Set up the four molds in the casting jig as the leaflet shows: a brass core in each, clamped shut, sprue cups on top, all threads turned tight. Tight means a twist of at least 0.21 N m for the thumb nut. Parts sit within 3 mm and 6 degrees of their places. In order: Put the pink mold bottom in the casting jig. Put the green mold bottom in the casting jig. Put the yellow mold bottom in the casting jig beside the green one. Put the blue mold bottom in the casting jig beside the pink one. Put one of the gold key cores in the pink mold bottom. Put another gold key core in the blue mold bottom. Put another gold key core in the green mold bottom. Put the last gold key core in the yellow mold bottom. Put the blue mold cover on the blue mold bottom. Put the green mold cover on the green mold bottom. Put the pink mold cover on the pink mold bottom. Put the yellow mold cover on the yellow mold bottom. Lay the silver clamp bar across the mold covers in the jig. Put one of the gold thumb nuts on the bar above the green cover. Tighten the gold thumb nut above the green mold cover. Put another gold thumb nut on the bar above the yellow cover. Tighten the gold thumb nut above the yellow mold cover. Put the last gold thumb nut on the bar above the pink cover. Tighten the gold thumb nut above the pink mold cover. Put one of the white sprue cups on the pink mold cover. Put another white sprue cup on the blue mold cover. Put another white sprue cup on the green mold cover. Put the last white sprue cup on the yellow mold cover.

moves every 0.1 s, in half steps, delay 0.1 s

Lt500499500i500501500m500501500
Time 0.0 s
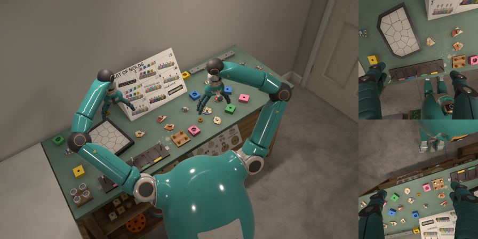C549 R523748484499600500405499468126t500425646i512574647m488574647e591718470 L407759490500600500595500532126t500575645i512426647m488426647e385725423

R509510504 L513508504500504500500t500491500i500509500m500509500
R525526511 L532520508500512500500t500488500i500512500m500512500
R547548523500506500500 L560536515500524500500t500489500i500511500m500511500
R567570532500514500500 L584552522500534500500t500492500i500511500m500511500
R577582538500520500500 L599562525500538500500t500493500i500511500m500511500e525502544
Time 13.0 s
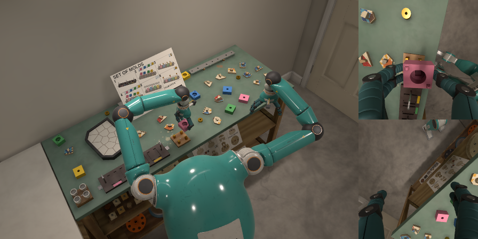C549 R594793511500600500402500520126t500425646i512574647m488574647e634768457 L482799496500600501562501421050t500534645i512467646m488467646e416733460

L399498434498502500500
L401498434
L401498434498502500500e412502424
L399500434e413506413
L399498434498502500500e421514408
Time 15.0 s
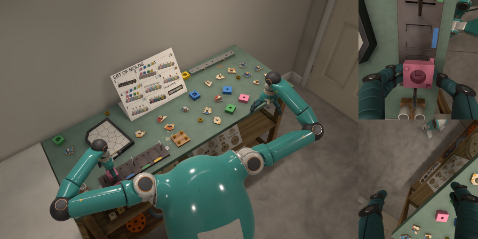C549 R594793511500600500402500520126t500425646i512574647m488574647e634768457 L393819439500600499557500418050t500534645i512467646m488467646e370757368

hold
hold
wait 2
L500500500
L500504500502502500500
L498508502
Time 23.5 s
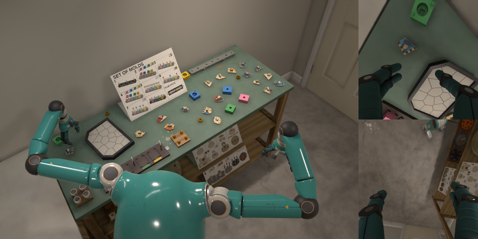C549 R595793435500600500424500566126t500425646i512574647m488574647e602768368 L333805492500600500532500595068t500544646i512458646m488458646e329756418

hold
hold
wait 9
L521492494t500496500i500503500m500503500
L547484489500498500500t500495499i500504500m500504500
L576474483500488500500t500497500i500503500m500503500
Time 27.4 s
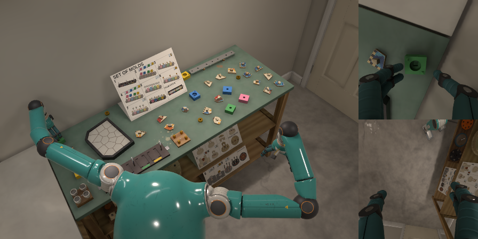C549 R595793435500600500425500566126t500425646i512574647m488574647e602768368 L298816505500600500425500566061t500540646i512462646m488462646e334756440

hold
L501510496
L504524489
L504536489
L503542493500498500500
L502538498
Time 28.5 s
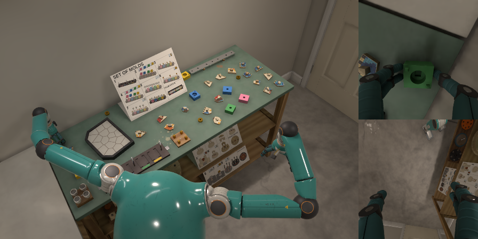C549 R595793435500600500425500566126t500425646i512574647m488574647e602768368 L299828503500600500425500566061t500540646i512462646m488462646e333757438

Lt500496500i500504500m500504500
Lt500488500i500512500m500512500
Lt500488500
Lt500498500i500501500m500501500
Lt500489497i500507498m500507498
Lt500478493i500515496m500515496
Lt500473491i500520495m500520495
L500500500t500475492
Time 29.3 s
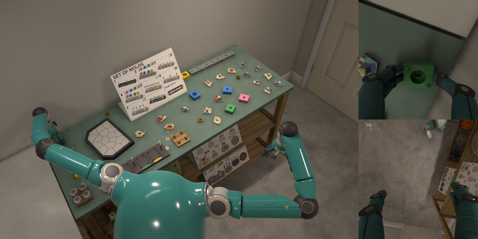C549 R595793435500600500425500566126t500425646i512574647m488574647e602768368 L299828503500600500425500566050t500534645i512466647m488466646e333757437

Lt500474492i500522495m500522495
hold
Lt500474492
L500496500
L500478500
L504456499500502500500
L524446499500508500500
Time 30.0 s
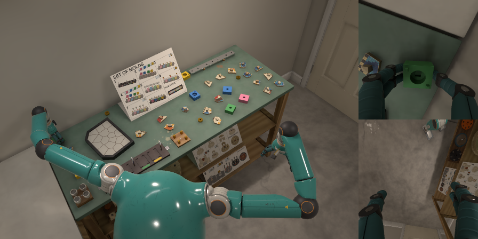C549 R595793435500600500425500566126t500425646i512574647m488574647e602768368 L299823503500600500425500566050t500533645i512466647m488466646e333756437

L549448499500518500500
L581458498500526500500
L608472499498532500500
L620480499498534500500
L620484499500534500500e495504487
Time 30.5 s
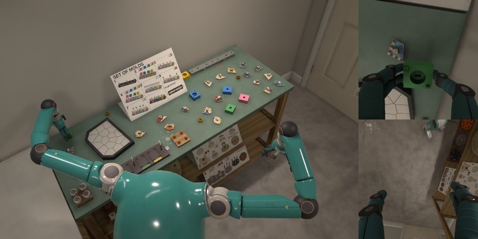C549 R595793435500600500425500566126t500425646i512574647m488574647e602768368 L323813503499600500444499583050t500533645i512466647m488466646e331754428

L620486499500534498500
L620486499500534498500
L620486497498536498500
L620486499500536498500
L622486500500534498500
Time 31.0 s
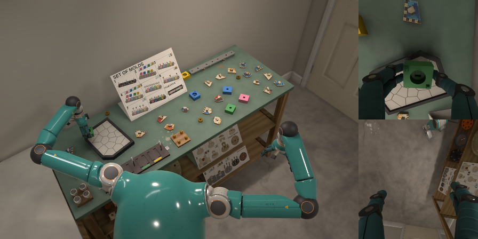C549 R595793435500600500425500566126t500425646i512574647m488574647e602768368 L356809502499600501474499597050t500533645i512466647m488466646e332754431

L622486498498534498500
L622484498498534498500
L620484499500534498500
L620486499500534498500e535486562
L620486499500536500500e544480567
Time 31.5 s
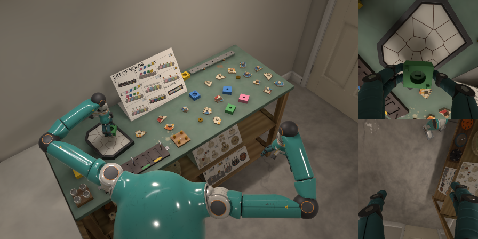C549 R595793435500600500425500566126t500425646i512574647m488574647e602768368 L390805501500600500507500600050t500533645i512466647m488466646e339751447

L620484499500534500500
L620486497500534498500
L616484499500534498500
L610486499500532500500
L587488499500520500500e558484546
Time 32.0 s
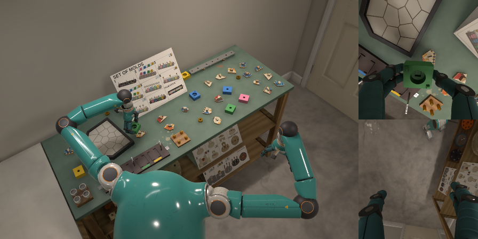C549 R595793435500600500425500566126t500425646i512574647m488574647e602768368 L422801501499600500539501592050t500533645i512466647m488466646e357747466

L561492498
L530496498
hold
hold
hold
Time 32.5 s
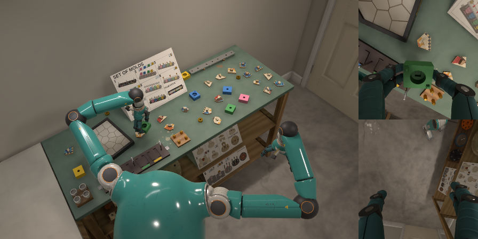C549 R595793435500600500424500566126t500425646i512574647m488574647e602768368 L431800500499600500541500591050t500533645i512466647m488466646e363745470

B500499501
B501496509
B503489524
B506482540
B508476553
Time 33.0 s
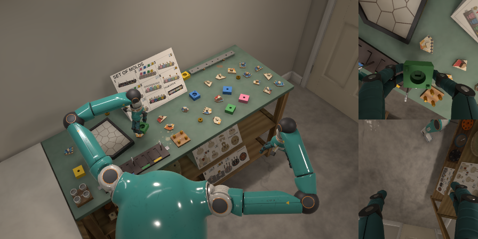C549 R594793445500600500420500560126t500425646i512574647m488574647e607768378 L426800498500600500535500594050t500533645i512466647m488466646e361745464

B509472561
B510470566
B510471565
B509473561
B508477552
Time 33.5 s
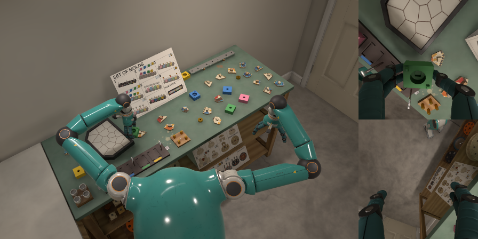C549 R590793479500600500408500539126t500425646i512574647m488574647e618768417 L414800490500600500511500599050t500533645i512466647m488466646e358745441

B506483540
B503490524
B501496510
B501495511
B502489525
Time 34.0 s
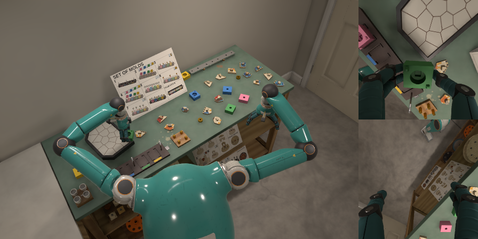C549 R586793491500600500405500530126t500425646i512574647m488574647e619768432 L409800486500600500502500600050t500533645i512466647m488466646e359745432

B504481543
B506476555
B507472563
B508470567
B507471565
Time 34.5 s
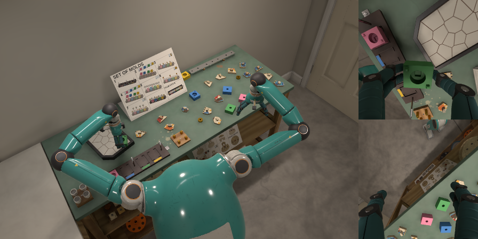C549 R573793517500600500400500509126t500425646i512574647m488574647e618768466 L401800474500600500481500598050t500533645i512466647m488466646e363745410

B506474559
B505479549
B504485535
B503492519
B501496509
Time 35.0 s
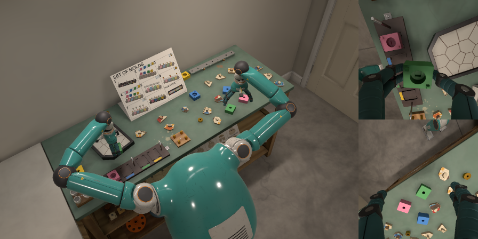C549 R559793534500600500400500493126t500425646i512574647m488574647e611768492 L397800465500600500465500594050t500533645i512466647m488466646e370745395

B498494514
B497487530
B497479546
L503498504 B496473558
B496469565
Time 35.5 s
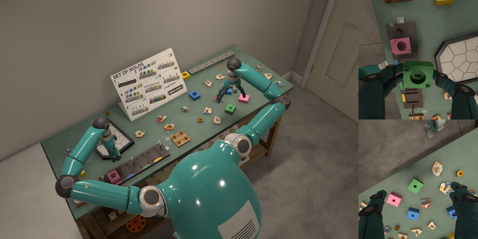C549 R548793544500600500402500480126t500425646i512574647m488574647e605768509 L396800453500600499453500588050t500533645i512466647m488466646e379745380

B496469566
B496470564
B496474556
B497480544
B498487530
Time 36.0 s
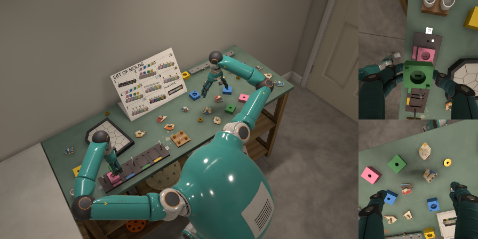C549 R527793557500600500409500458126t500425646i512574647m488574647e591768536 L400799435500600499434500575050t500533645i512466647m488466646e399745360

B499494514
B499496509
B498492519
B495485536
B493478550
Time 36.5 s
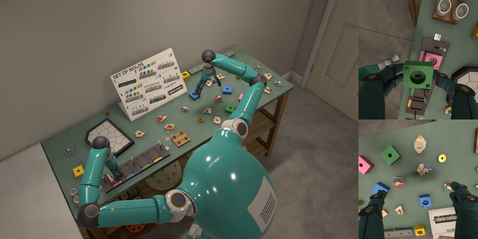C549 R518793560500600500413500451126t500425646i512574647m488574647e584768544 L402800427500600499428500569050t500533645i512466647m488466646e408745353

B492473559
B492471565
B492471567
B492472564
B493475556
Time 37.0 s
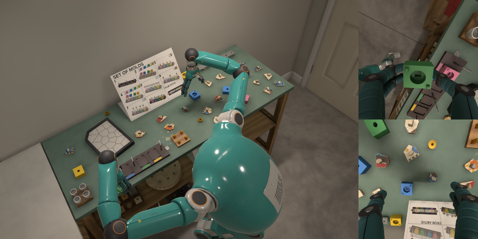C549 R494793565500600500427500431126t500425646i512574647m488574647e561768565 L413800408500600500413500550050t500533645i512466647m488466646e437745337

B495481544
B497487530
B498494514
hold
hold
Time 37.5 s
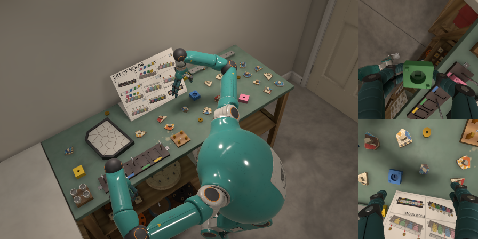C549 R484793565500600500435500424126t500425646i512574647m488574647e551768572 L419800401500600499409500541050t500533645i512466647m488466646e449745333

hold
hold
hold
hold
hold
hold
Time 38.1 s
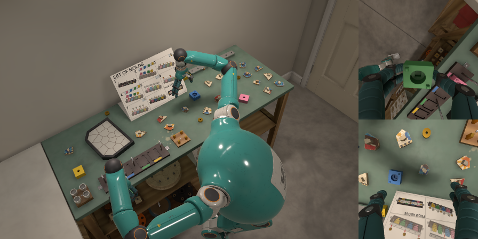C549 R484793565500600500434500425126t500425646i512574647m488574647e551768572 L419800401500600499409500541050t500533645i512466647m488466646e449745333

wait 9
L502498522
L505498548500502500500
L509496578500510500500
L512494604500518500500
L515494615500522500500e462486597
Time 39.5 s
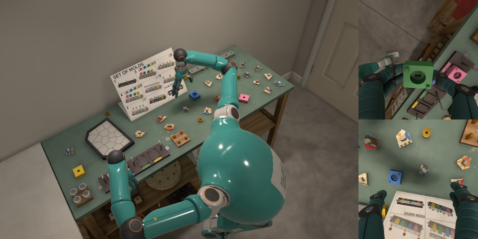C549 R484793565500600500434500425126t500425646i512574647m488574647e551768572 L421799417500600499412501548050t500533645i512466647m488466646e442744346

L515494617500524500500
L513494620502526502500
L513494620502528502500
L514496611500526500500
L513500606502524500500
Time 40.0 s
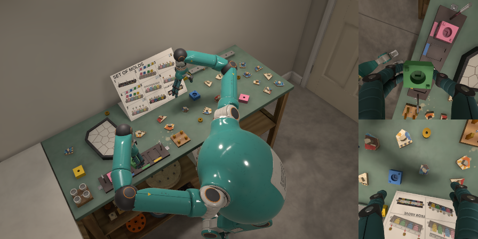C549 R484793565500600500434500425126t500425646i512574647m488574647e551768572 L425798450500600499427501568050t500533645i512466647m488466646e435743376

L510516582502520502500e501506575
L507540554502518502500
L503570526502518502500
L499592506500520500500
L498582500500514500500
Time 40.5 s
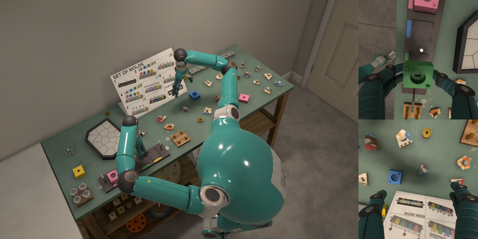C549 R484793565500600500434500424126t500425646i512574647m488574647e551768572 L427812463500600500441500581050t500533645i512466647m488466646e434750389

L500558500
L502530500
hold
Lt500475493i500523494m500523494
L500500500500502500500
hold
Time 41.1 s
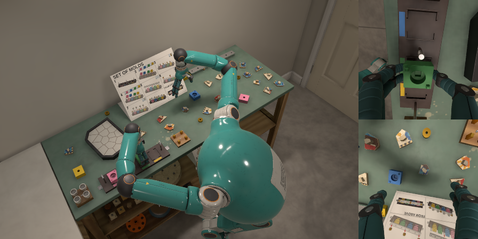C549 R484793565500600500434500425126t500425646i512574647m488574647e551768572 L427820463500600500443500582050t500533645i512467646m488467646e432755388

hold
hold
L498502500
L498508498500500498500
L498510498
L498510498
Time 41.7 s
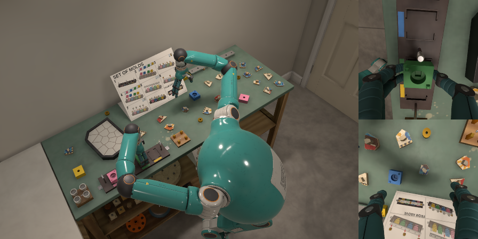C549 R484793565500600500434500425126t500425646i512574647m488574647e551768572 L426821463501600500444501583050t500534645i512467646m488467646e432756389

L500510500
L500510500
L500508500
L500508500
L500510500
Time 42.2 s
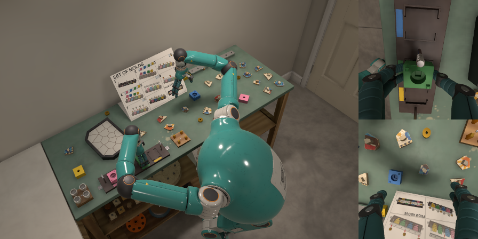C549 R484793565500600500434500425126t500425646i512574647m488574647e551768572 L426824463501600500444501583050t500534645i512467646m488467646e432757389

L500510500
hold
hold
L500504500500500498500t500487497i500511498m500511498
L500502500t500499500i500500501m500500501
L500500500t500501500i500499500m500499500
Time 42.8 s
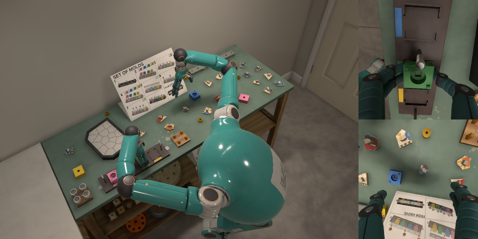C549 R484793565500600500434500425126t500425646i512574647m488574647e551768572 L426824463501600500444501583052t500535645i512466647m488466647e432757389

Lt500502500i500497500m500497500
L500502500t500503500i500497500m500497500
Lt500507500i500493500m500493500
Lt500507500
Lt500505500
hold
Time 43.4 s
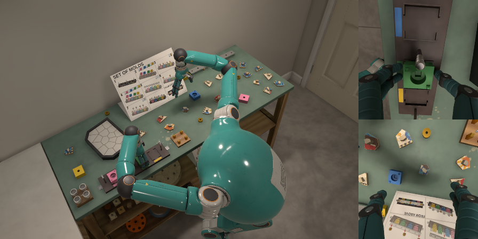C549 R484793565500600500434500425126t500425646i512574647m488574647e551768572 L426825463501600500444501583067t500543645i512458647m488458647e432758389

hold
R509500516500504500500t500504500i500496500m500496500 L500478500
R522504537500512500500t500512500i500488500m500488500 L500452500500498500500
R537518564500520500500e546504493 L502426498500482502500
R550530586500526500500t500510499i500489499m500489499e563494488 L502414489500464500500
R556536597500530500500t500507499i500489499m500489499e568476481 L504424467500456500500
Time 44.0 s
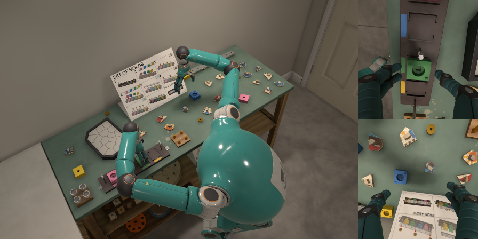C549 R490796576500600500426500432109t500436646i512562647m488562647e560769571 L426812462501600500436500577068t500543645i512458647m488458647e434749387

R559538601500530500500t500506500i500489500m500489500e559466478 L505448444500456500500e509462443
R559536602502530500500t500506500i500488500m500488500e542474484 L504472426500456500500e510468429
R553536604502530500500t500506500i500487500m500487500e523490491 L504488426500458500500e508482429
R543544606502528500500t500508500i500488500m500488500e500500500 L504512448500470500500
R524548601500524502500t500508500i500495500m500495500e481500506 L502526479500486500500
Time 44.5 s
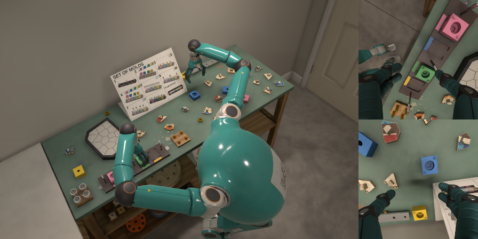C549 R506806604500600499410500456082t500446645i512545646m488545646e569763567 L427803446500600501411500545068t500543645i512458647m488458647e436743370

R488550594500514500500t500509500i500495500m500495500e444496515 L499520494
R453544581t500509500e407490523 L498506500498498500500
R427526565502490500500t500499500i500499500m500499500
R417510553500476502500t500504500i500494500m500494500 L500500500
R422500538502468502500t500504500i500499500m500499500
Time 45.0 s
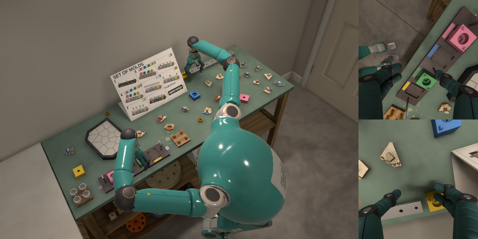C549 R498817627500600498409500460067t500455646i512539646m488539646e543759571 L427806444500600500409500541068t500543645i512458647m488458647e435744370

R435496521504464501500t500505500
R459498508502472502500i500499500m500499500
R482500503t500502500i500501500m500501500
R494500501i500501500m500501500
hold
